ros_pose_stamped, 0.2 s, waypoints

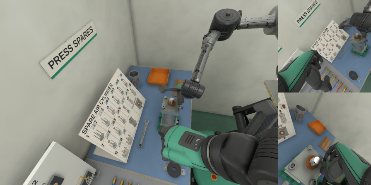R 439 6 182, -1 1 -100, 13 -99 -1, 1, tips 18 35 106, 18 58 108, 7 44 65, -10 40 58, -21 40 52. L 440 323 362, 1 0 -100, -91 42 -1, 32, tips 16 -15 108, 16 -79 108, 6 -43 74, -10 -40 66, -21 -39 59. Base. Camera 475 452 729, 25 -63 -74, -96 -26 -10
right_pose: {position: {x: 0.4390, y: 0.0064, z: 0.1825}, orientation: {x: -0.998, y: -0.064, z: 0.006, w: 0.005}}
right_gripper: {position: 0.0012}
right_thumb: {thumb_x: 0.0180, thumb_y: 0.0349, thumb_z: 0.1057}
right_index: {index_x: 0.0184, index_y: 0.0585, index_z: 0.1078}
right_middle: {middle_x: 0.0067, middle_y: 0.0437, middle_z: 0.0646}
right_ring: {ring_x: -0.0097, ring_y: 0.0403, ring_z: 0.0578}
right_little: {little_x: -0.0212, little_y: 0.0400, little_z: 0.0523}
left_pose: {position: {x: 0.4399, y: 0.3227, z: 0.3623}, orientation: {x: -0.540, y: 0.841, z: -0.001, w: 0.005}}
left_gripper: {position: 0.0316}
left_thumb: {thumb_x: 0.0159, thumb_y: -0.0145, thumb_z: 0.1076}
left_index: {index_x: 0.0158, index_y: -0.0788, index_z: 0.1077}
left_middle: {middle_x: 0.0063, middle_y: -0.0435, middle_z: 0.0741}
left_ring: {ring_x: -0.0095, ring_y: -0.0399, ring_z: 0.0661}
left_little: {little_x: -0.0214, little_y: -0.0391, little_z: 0.0595}
base: {forward: 0.0000, left: 0.0000, turn_left: 0.000}

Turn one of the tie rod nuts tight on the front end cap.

right_pose: {position: {x: 0.4379, y: 0.0059, z: 0.1821}, orientation: {x: -1.000, y: 0.027, z: 0.010, w: 0.007}}
right_gripper: {position: 0.0000}
right_thumb: {thumb_x: 0.0181, thumb_y: 0.0369, thumb_z: 0.1047}
right_index: {index_x: 0.0184, index_y: 0.0564, index_z: 0.1068}
right_middle: {middle_x: 0.0067, middle_y: 0.0437, middle_z: 0.0656}
right_ring: {ring_x: -0.0097, ring_y: 0.0403, ring_z: 0.0588}
right_little: {little_x: -0.0210, little_y: 0.0407, little_z: 0.0512}
left_pose: {position: {x: 0.4391, y: 0.3223, z: 0.3621}, orientation: {x: -0.540, y: 0.841, z: -0.001, w: 0.005}}
left_index: {index_x: 0.0155, index_y: -0.0789, index_z: 0.1077}
left_middle: {middle_x: 0.0063, middle_y: -0.0435, middle_z: 0.0742}
left_ring: {ring_x: -0.0096, ring_y: -0.0398, ring_z: 0.0661}
left_little: {little_x: -0.0212, little_y: -0.0391, little_z: 0.0595}
base: {forward: 0.0000, left: -0.0001, turn_left: 0.000}
